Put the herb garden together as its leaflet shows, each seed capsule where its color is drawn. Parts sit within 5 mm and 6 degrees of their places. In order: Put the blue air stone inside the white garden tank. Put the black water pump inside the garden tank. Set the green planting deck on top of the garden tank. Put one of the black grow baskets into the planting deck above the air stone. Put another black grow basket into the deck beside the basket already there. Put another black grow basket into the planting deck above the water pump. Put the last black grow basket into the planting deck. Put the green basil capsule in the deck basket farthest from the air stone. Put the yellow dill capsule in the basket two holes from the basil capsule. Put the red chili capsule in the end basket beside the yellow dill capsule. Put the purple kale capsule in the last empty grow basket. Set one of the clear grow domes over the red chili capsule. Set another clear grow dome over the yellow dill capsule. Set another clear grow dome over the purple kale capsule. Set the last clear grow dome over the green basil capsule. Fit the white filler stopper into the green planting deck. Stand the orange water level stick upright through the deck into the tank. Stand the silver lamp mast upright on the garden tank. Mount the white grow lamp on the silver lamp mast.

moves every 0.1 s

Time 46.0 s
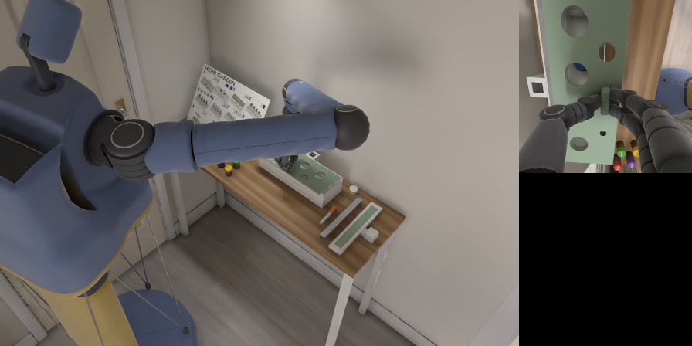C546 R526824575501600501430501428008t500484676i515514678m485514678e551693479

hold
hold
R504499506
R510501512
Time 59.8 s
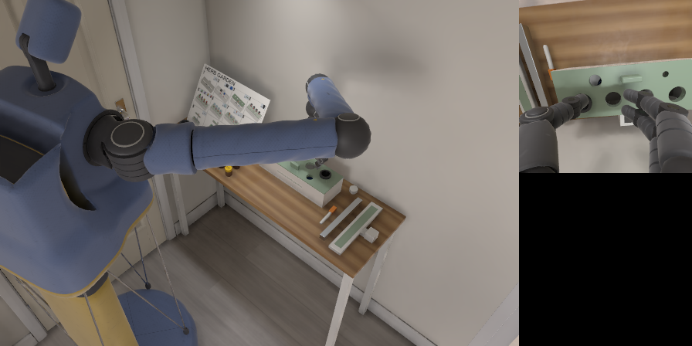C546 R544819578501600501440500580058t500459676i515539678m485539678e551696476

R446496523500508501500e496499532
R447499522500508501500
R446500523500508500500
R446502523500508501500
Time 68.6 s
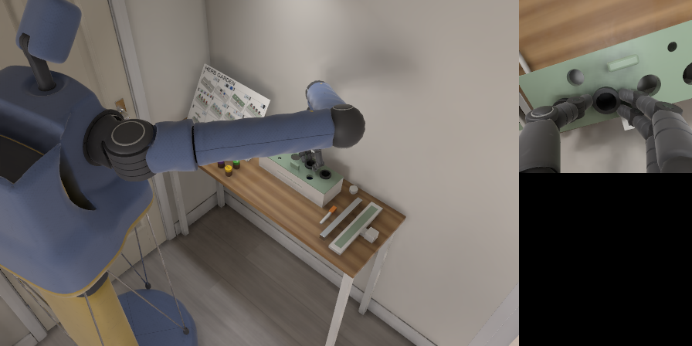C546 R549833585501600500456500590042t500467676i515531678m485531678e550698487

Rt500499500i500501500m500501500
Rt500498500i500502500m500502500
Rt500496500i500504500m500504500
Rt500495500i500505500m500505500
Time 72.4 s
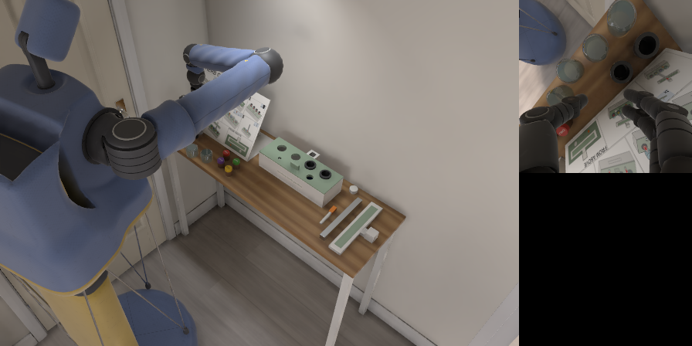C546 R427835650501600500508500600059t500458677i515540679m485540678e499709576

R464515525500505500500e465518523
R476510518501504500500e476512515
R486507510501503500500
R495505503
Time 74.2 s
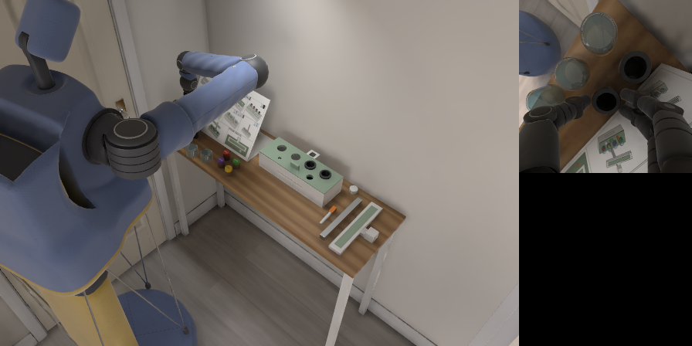C546 R419847657499600500514500599046t500465677i515533679m485534678e487720583

Rt500505500i500494500m500495500
Rt500500499i500499500m500494500
Rt500501499i500498499m500499499
Rt500505499i500496499m500497499
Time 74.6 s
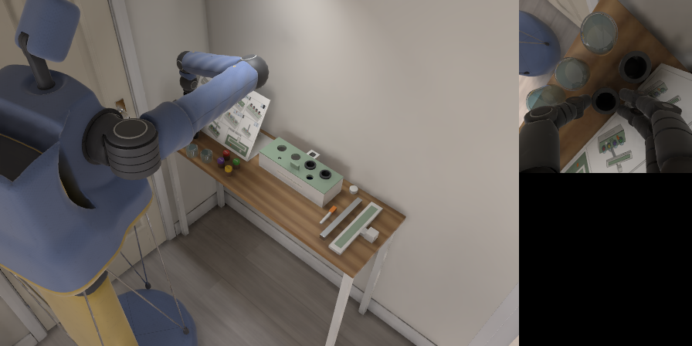C546 R419847657499600500514500599044t500465676i515532679m485531678e487720583

R499498499t500509498i500494498m500496498
R499492499500499499500t500510498i500493498m500494499
R502485497500498499500i500492498
R511480490500496500500m500494499e515485492
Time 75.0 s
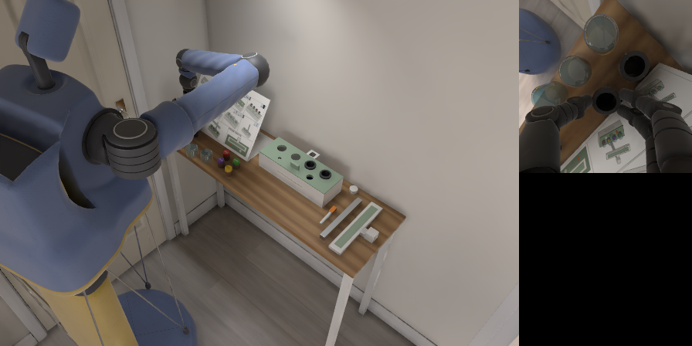C546 R420843656500600500512500599041t500467676i515531678m485531678e488718583

R524479480500495500500e528483483
R535479474500493500500e535483477
R540481471500493500500e539484471
R542482471500493500500e538484470
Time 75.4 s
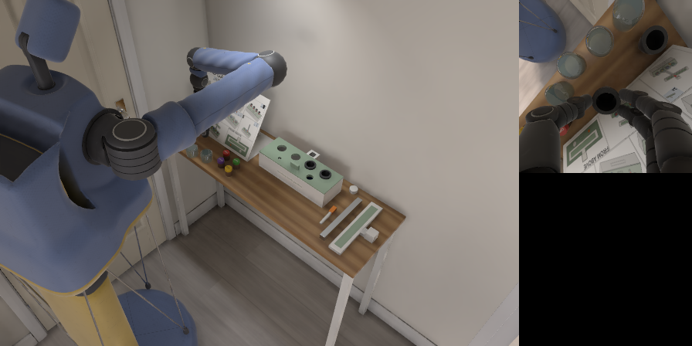C546 R435835645500600501503499600041t500467676i515531678m485531678e502710573

R543483471499493500500e536485469
R543484473499494500500
R544483474499494500500
R545486473499494500500e533487464
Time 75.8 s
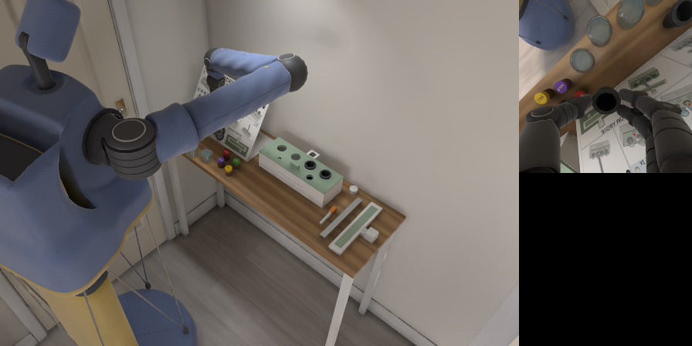C546 R453829633499600500493500600041t500467676i515531678m485531678e518704558

R546485475500494500500e530485463
R546485476500494499500e528488463
R547486475499494499500e527488462
R547487476499494500500e525490461
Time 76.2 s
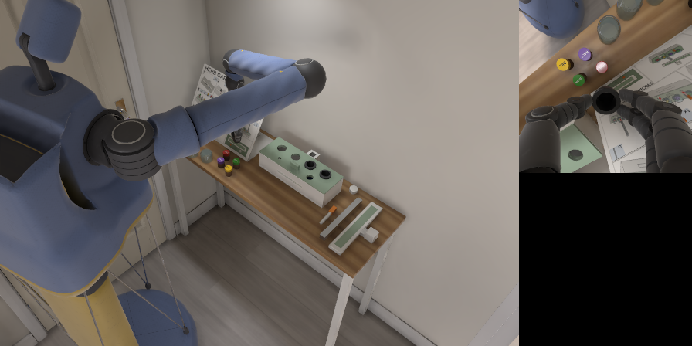C546 R473824622500600501484499599041t500467676i515531678m485531678e530697542

R548487477499494500500e524491460
R548489478500493499500e520493463
R549488479500493499500e520491461
R549490479500494500500e517493463
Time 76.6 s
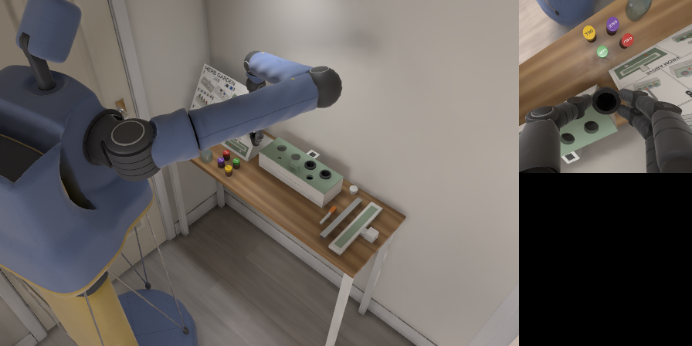C546 R494820613499600501475499597041t500467676i515531678m485531678e539693524

R549489480499494500500
R550491481499494499500
R550493481500494499500
R550495482500494499500e510498470
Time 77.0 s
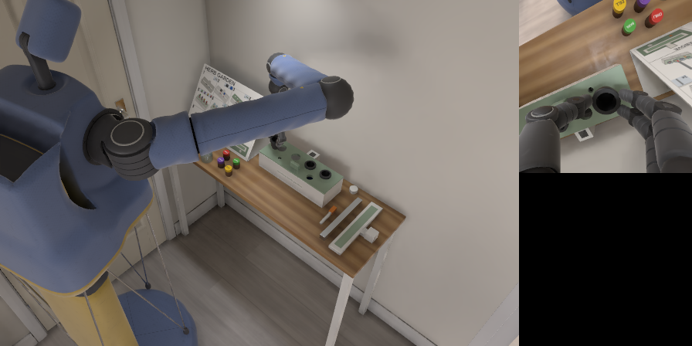C546 R515817604499600500466499594041t500467676i515531678m485531678e545691509

R549497484500493499500e508498474
R545502487500493499500e506499479
R538507489500494499500
R522508494500496499500
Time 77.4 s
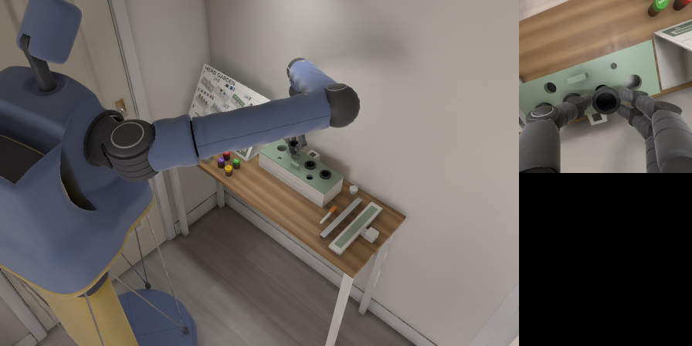C546 R533819599499600500458500591041t500467676i515531678m485531678e547690499

R509507497500498499500
R501504499500499499500
R499501499
hold
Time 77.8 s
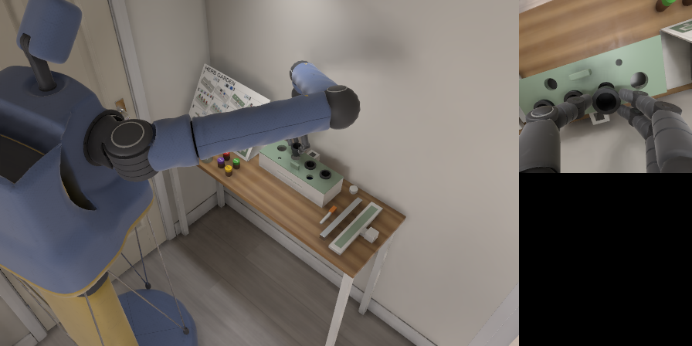C546 R535821598500600500456500590041t500467676i515531678m485531678e547691499

hold
R498499500
hold
hold
hold
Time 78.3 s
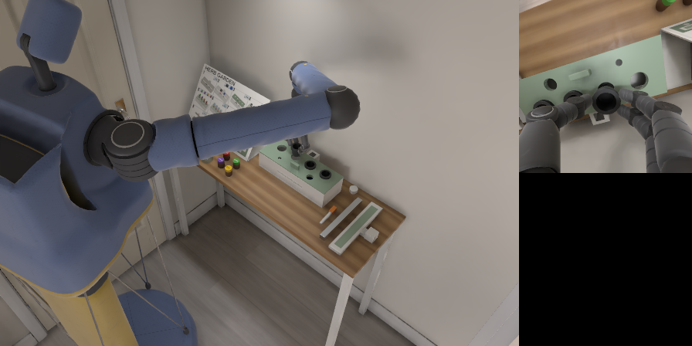C546 R535821599500600500456500590041t500467676i515531678m485531678e547692499

R499505500
R499513501
R498520501
R498521500
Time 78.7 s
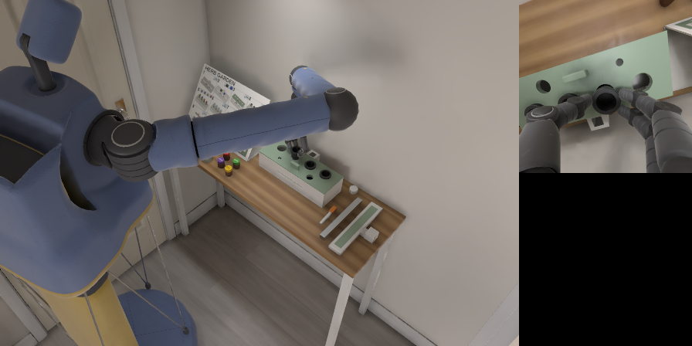C546 R534828599500600500456500590041t500467676i515531678m485531678e547695501

R499519499500500500500e499509506
R499515499
R498509501
hold
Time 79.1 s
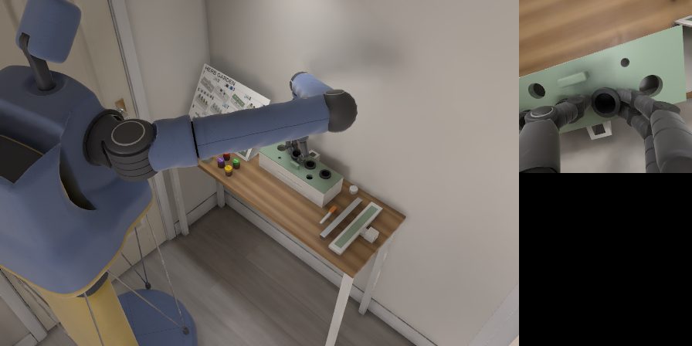C546 R535833599500600500456500590037t500468676i515528677m485527677e547697502

hold
Rm500496499
Rt500506499i500497499m500497499
Rt500502500i500499500m500499500
Rt500499500i500501500m500501500
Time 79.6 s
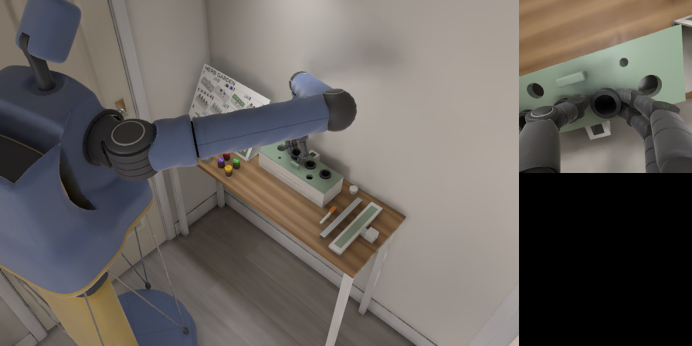C546 R535833599500600499456501590038t500467676i515527677m485527677e547697503

Rt500498500i500503500m500503500
Rt500497500i500504500m500504500
Rt500496500i500505500m500505500
Rt500494500i500509500m500509500
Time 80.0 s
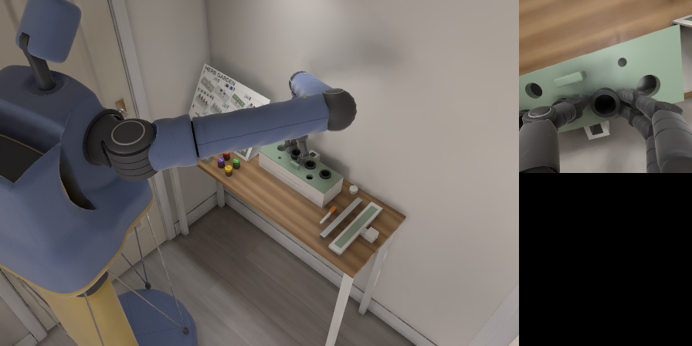C546 R534833599500600500456500590044t500464676i515531677m485531677e547697503

Rt500493501i500510501m500510501
R499500498t500493501i500509501m500510501
Rt500494501i500507501m500507501
hold
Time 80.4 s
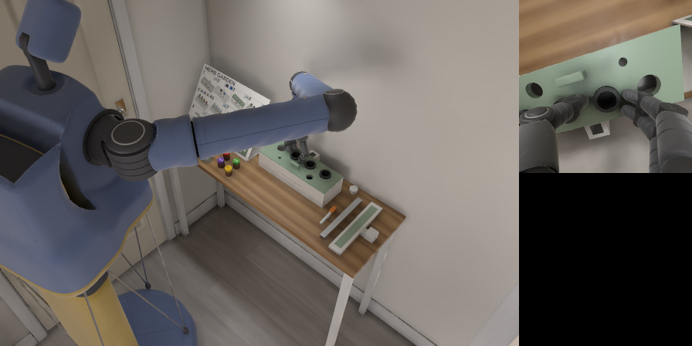C546 R535833599500600500456500590059t500458676i515540678m485540678e547697502

Rt500501500i500499500m500499500
R498499499t500505500i500496500m500496500
R497492499t500509499i500493499m500493499
R494483500t500508499i500495499m500494499
R482472502500502500500t500497500i500503500m500502500
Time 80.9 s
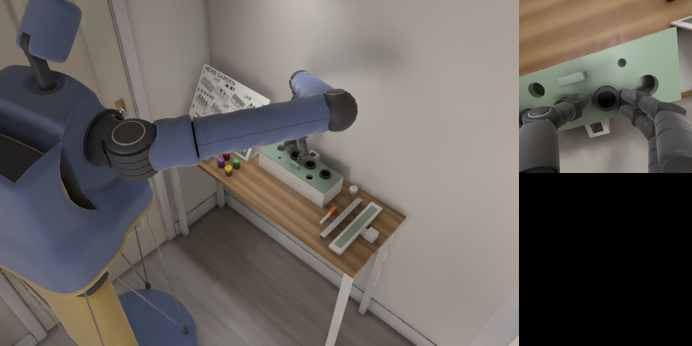C546 R534830599500600500456500590047t500465676i515535677m485535677e547696502

R467467504500504500500i500505501
R453473507500504500500m500505501e495490514
R446483509499504500500e493494522
R443490512499504500500e491499528
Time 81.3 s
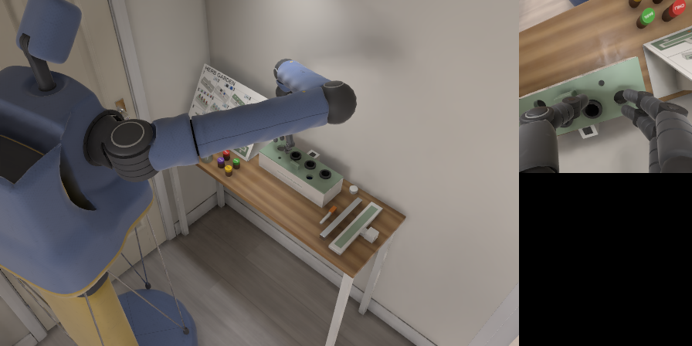C546 R517820602500600500461500592057t500460676i515539678m485539678e545692506

R444494513499504501500e489501531
R445498514500504501500e487503533
R444498517500504501500e486504535
R444500518500503500500e485506536
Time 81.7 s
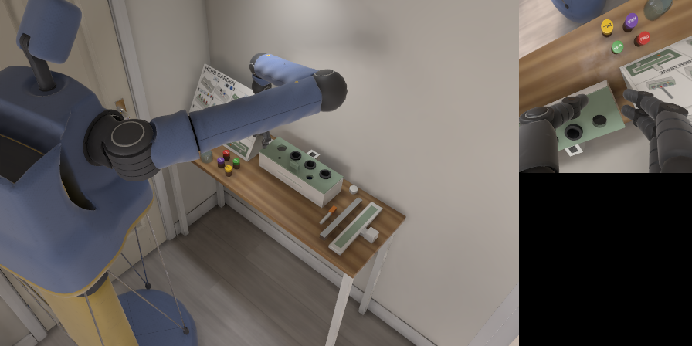C546 R494819609500600500467500594057t500459676i515540678m485539678e540692520

R445501519500503500500e481507540
R445504519500504500500e480509539
R446504522500504501500e478507540
R447506523500503501500
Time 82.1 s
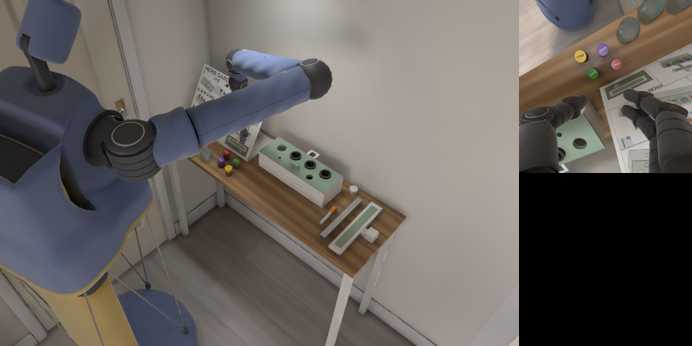C546 R472821618500600499472501596058t500459676i515540678m485539678e532694538

R448504524501503500500
R448508524500504500500e470513541
R449506527500504500500e469511540
R450508528500503500500e468511539
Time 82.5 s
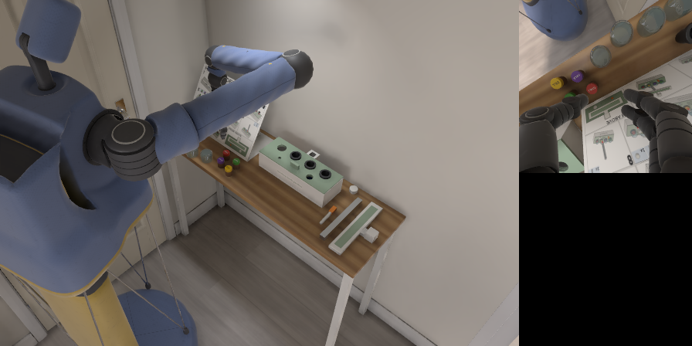C546 R451824629500600499477501597058t500459676i515540678m485539678e519698556

R452508529501503500500e466511537
R453509530501504500500e465514536
R454509531501504500500e462514535
R454510533501504500500e459514534
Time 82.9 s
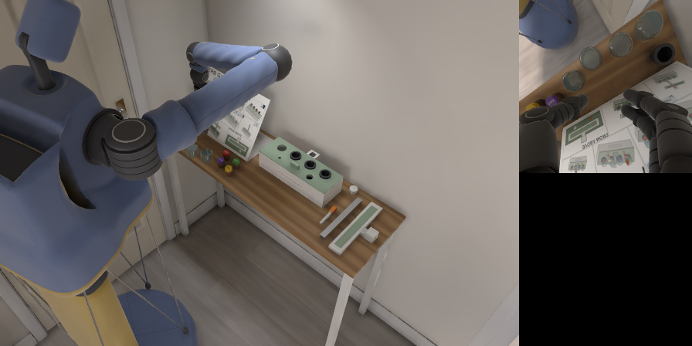C546 R432828642500600499483501598058t500459676i515540678m485539678e504703572

R456510535501504500500e457515533
R457512536501504500500e457517529
R459514536501504500500e455517528
R464514535501503500500e456515525
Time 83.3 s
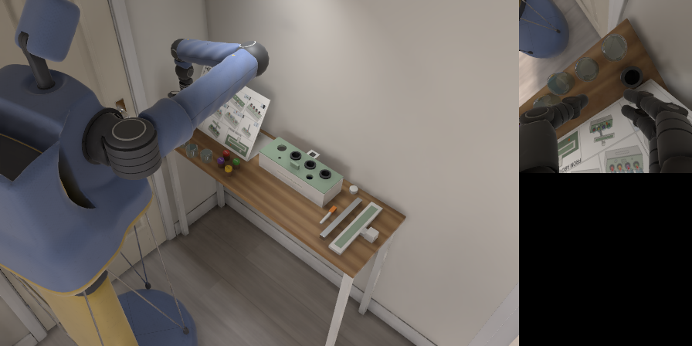C546 R414834658500600499488501599058t500459676i515540678m485539678e485708586

R470514532501503500500
R480511523501503500500
R489508512501502500500
R496504504501501500500
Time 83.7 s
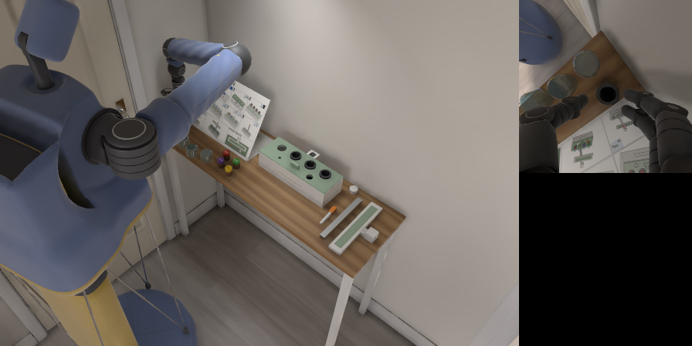C546 R405839669500600499492501600058t500459676i515540678m485539678e472713592

R498502501
hold
hold
hold
hold
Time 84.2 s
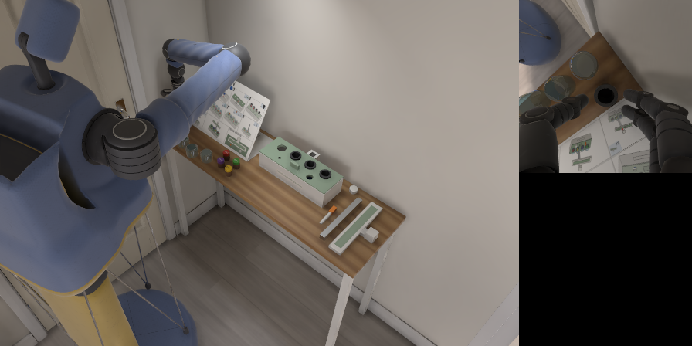C546 R405840669500600500493500600058t500459676i515540678m485539678e472714593

hold
R500500499
hold
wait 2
R499506499
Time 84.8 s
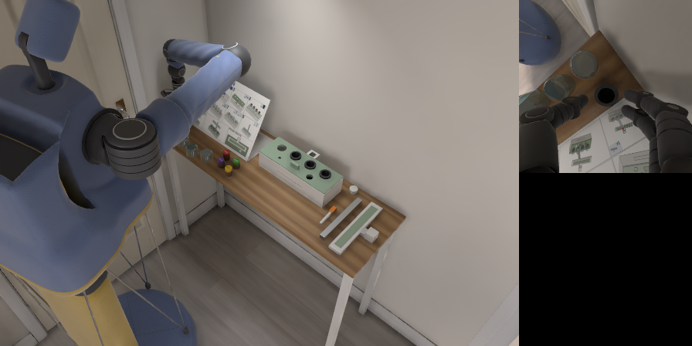C546 R405840669500600500493500600058t500459676i515540678m485539678e472714593

R499513499500501499500t500504500i500495500m500496500
R499517499m500495500
R498515500t500504500i500495500m500495500
R499509500t500504500i500495500m500495500
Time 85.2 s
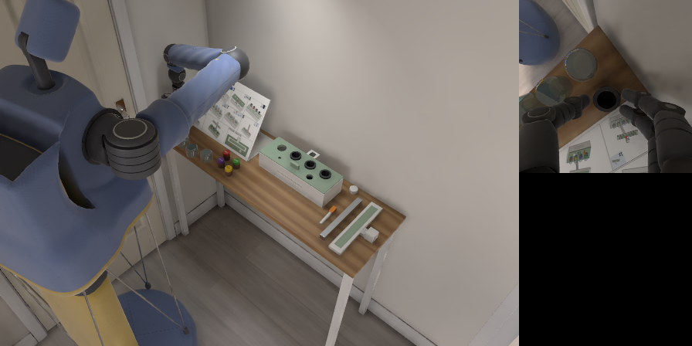C546 R405846669500600500493500600050t500463676i515535678m485535678e471718593

Rt500504500i500495500m500495500
Rt500504500i500495500m500495500
Rt500504500i500494500m500495500
Rt500501500i500499500m500499500
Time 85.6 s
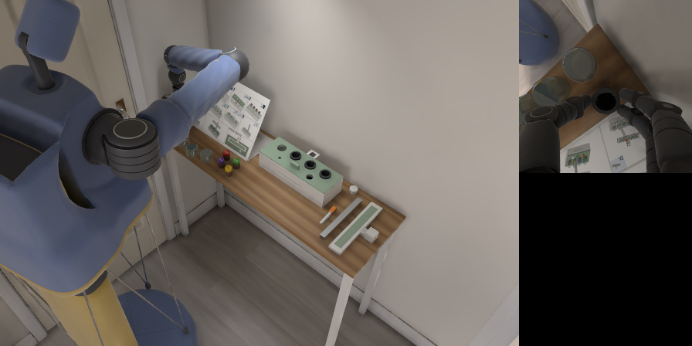C546 R406847669500600500493500600043t500465677i515531679m485531678e471719593

Rt500503499i500497499m500498499
R499498499t500507498i500495498m500496498
R499492498t500509498i500494498m500494498
R501486496500499500500t500508498e504491499
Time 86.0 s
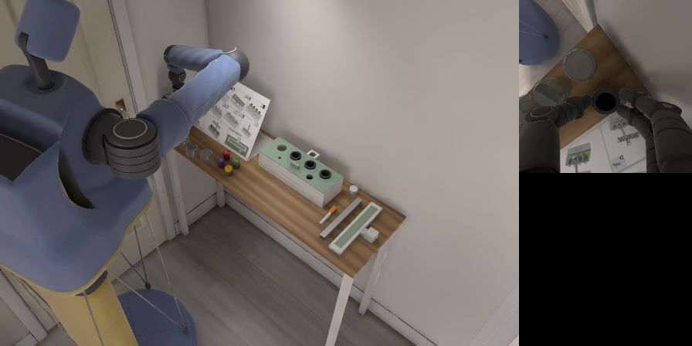C546 R406846669500600500493500600042t500466676i515531678m485530678e471718593

R509481486500498500500t500508498i500494498e516485494
R518479475500496500500
R528478467500495500500i500494499
R534480464500495500500
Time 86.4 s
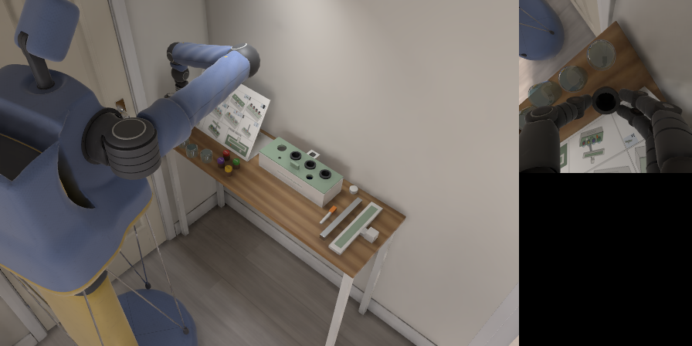C546 R413838660500600500489500599042t500467676i515531678m485530678e483711587

R538481464499496500500e543485474
R539482465499496500500e542485472
R540483467499496500500e540485471
R542484469499496500500
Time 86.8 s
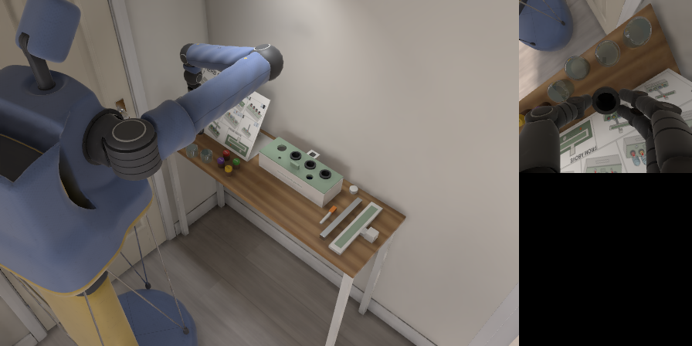C546 R429831645500600501482499598042t500467676i515531678m485530678e501705574

R544484471499496500500
R545486472499496500500e537488465
R546485474499496500500e535487464
R547486475499496500500e533488463
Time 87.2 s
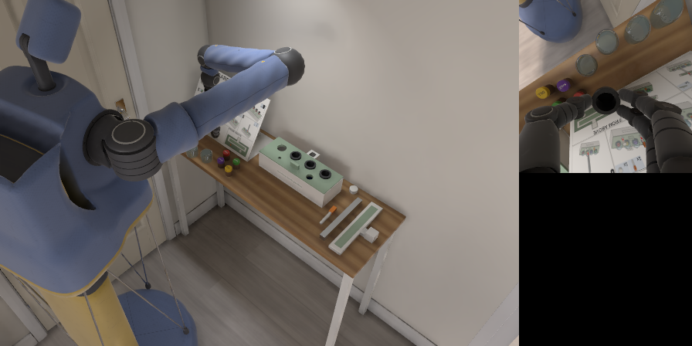C546 R448825633500600501477499597042t500467676i515531678m485530678e517699559

R548486478499496500500e531488463
R549488478499496499500e528489463
R549488480500496499500e525491464
R549489482500496499500e524493463
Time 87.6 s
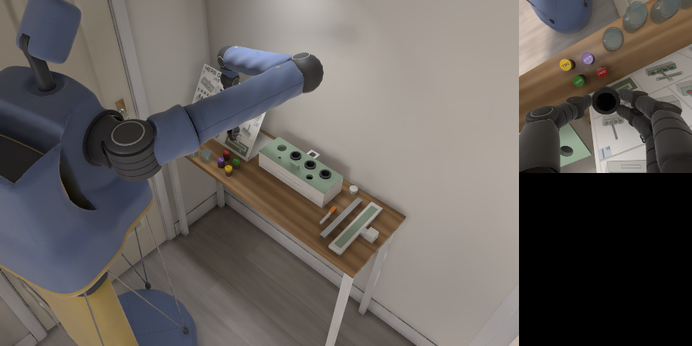C546 R469821623500600500471500596042t500467676i515531678m485530678e529694542

R552488484500496500500e523491462
R551493483499496500500e520494464
R551490487500496499500
R551493488499496499500
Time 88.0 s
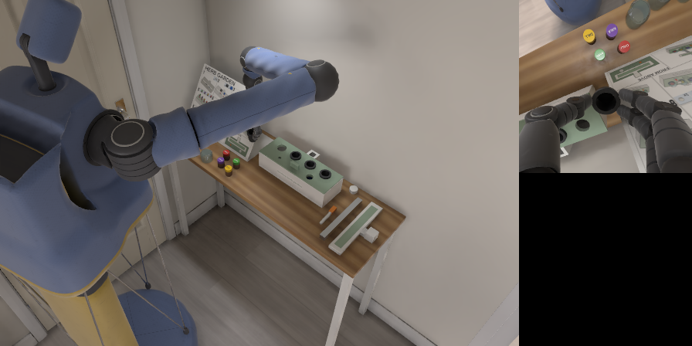C546 R491817616500600501465499594042t500467676i515531678m485530678e537690527

R553495490499496499500
R552498491500496499500e511498475
R547503493500496499500e508501482
R539506496500496500500e505504489
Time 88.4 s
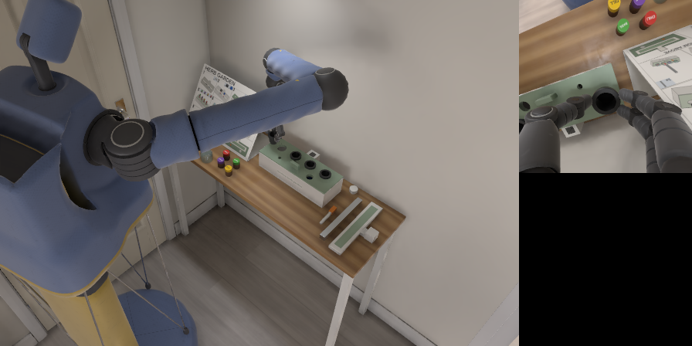C546 R515817612500600500459500591042t500467676i515531678m485530678e542690515

R524509498e503506494
R511508499500498499500
R501504500
R498500500
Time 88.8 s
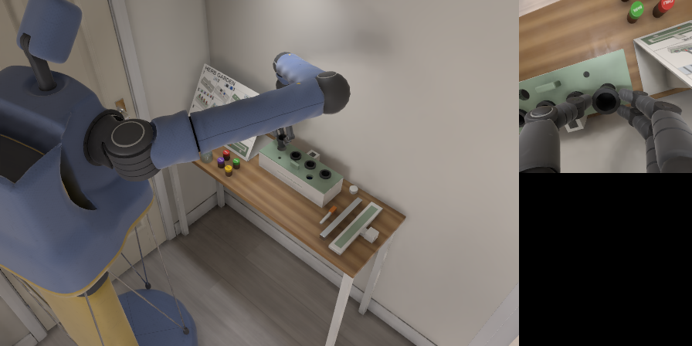C546 R520820612500600499456500590042t500467676i515531678m485530678e543691515

R498499499
R499499499
hold
hold
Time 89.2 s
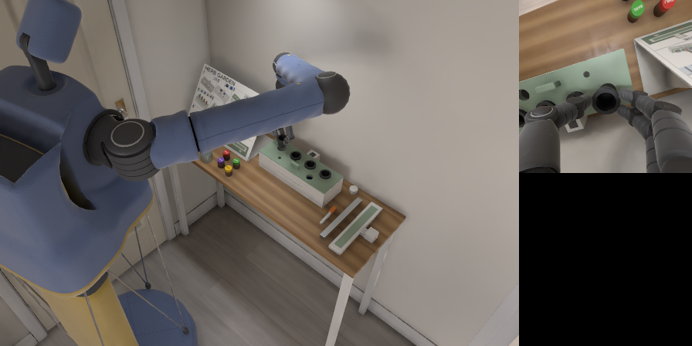C546 R520821612500600500457500590042t500467676i515531678m485530678e543691514

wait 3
R498498500
R497498500
hold
hold
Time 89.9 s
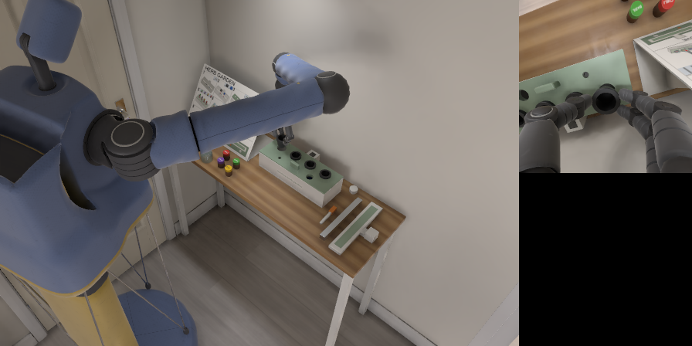C546 R520821612500600500457500590042t500467676i515531678m485530678e542691515

hold
R499505502
R500512504
R500519503
R500522501501500500500
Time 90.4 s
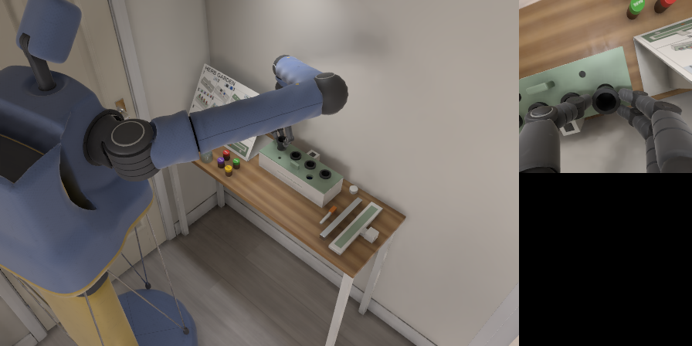C546 R520825613500600499456500590042t500467676i515531678m485530678e542694517

R499521498
R499515499e499509503
R498508499
hold
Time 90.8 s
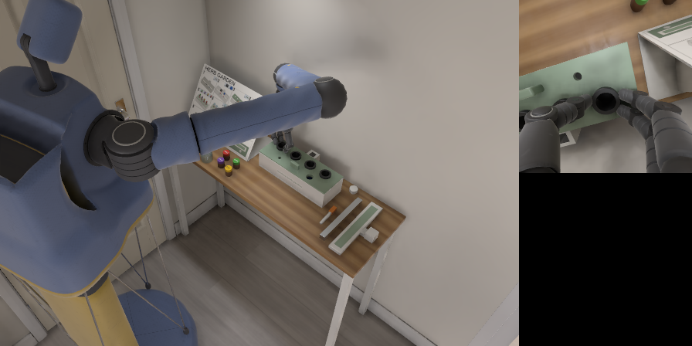C546 R520833613500600500456500590041t500467676i515531678m485530678e542697518

hold
hold
hold
Rt500506499i500495499m500496500
Rt500502500i500498500m500499500
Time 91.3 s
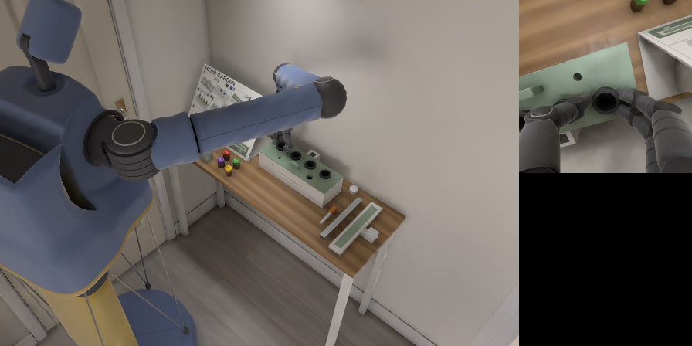C546 R520833613500600500456500590042t500467676i515531678m485531678e542697518

Rt500499500i500501500m500501500
Rt500498500i500502500m500502500
Rt500496500i500504500m500503500
Rt500496500i500505500m500504500
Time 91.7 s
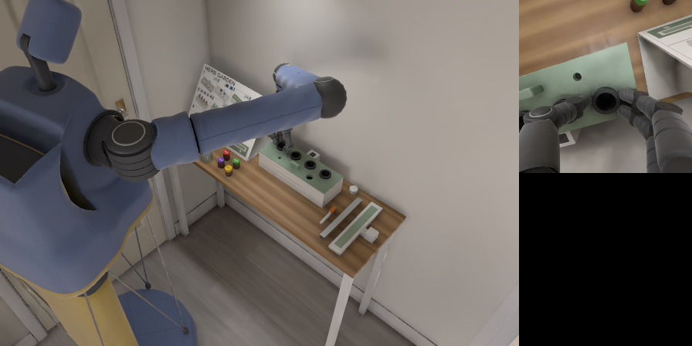C546 R520833613500600500456500590045t500465676i515533678m485533678e542697518

Rt500496500
Rt500496500i500504500
Ri500503500
hold
Rt500498500
hold
R499498500t500503500i500497500m500496500
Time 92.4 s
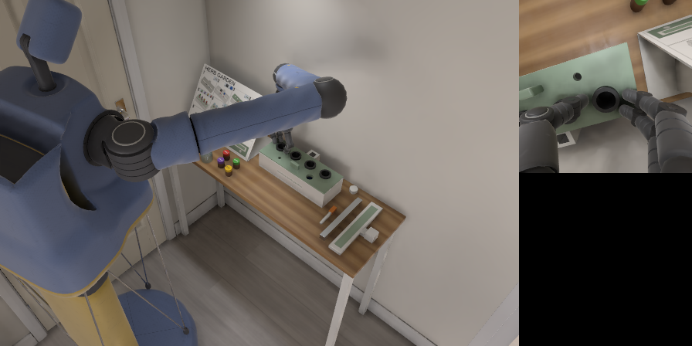C546 R520833613500600500456500590054t500460676i515537678m485535678e542697518

R498492499500499500500i500495500m500495500
R494485499500498500500t500504500
R480482496500496500500t500504500i500495500m500497500
R464485493500493499500t500504500i500496500
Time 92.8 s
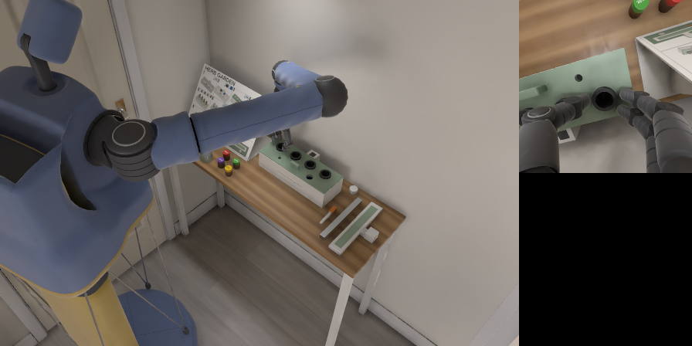C546 R517829612499600500454499589046t500463676i515533678m485531678e542695517

R452491492500491499500t500504500e497495508
R446496491500491500500t500501500i500499500e493498515
R443501490499491500500t500502500i500498500m500497500e494502515
R444505490499491500500t500502500i500499500m500499500e493507517
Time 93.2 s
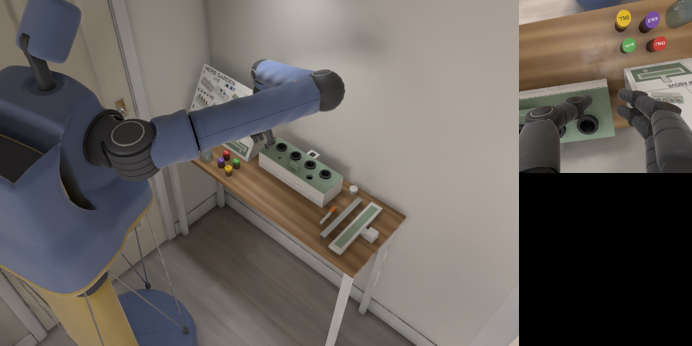C546 R496827609501600501443500582041t500467676i515530678m485530678e540694522

R445509491500491501500i500498500m500498500e491507520
R447514491500491501500i500501500m500501500
R457521492500491500500i500501500
R468525494500492500500i500501500
